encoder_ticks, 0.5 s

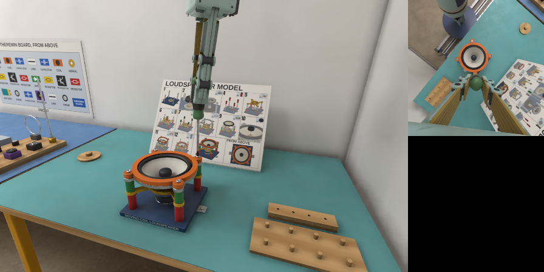R joints 37 24 100 3 62 -159, 595 -399 286, -4 9 -100, 86 51 1, 32. Torso joints 19. Camera 96 -565 375, 89 27 -36, 30 -95 2
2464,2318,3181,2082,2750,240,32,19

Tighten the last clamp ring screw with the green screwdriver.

2465,2319,3185,2085,2744,263,26,19
